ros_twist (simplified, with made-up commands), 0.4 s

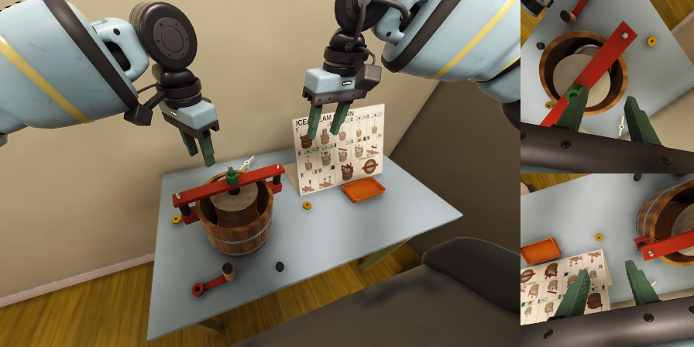R 484 -263 342, 0 0 -100, 1 100 0, 48. L 527 10 306, 0 0 -100, 83 55 0, 49. Base. Head -18 45. Camera 200 -24 549, 67 -21 -71, -30 -95 0

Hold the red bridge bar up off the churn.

right_twist: {linear: {x: -0.001, y: 0.000, z: 0.001}, angular: {x: 0.00, y: 0.00, z: 0.00}}
right_gripper: {position: 0.048}
left_twist: {linear: {x: -0.049, y: -0.121, z: 0.011}, angular: {x: 0.01, y: 0.00, z: -0.97}}
left_gripper: {position: 0.049}
cmd_vel: {linear: {x: 0.000, y: 0.000}, angular: {z: 0.000}}
head: {pan: 0.00, tilt: 0.00}
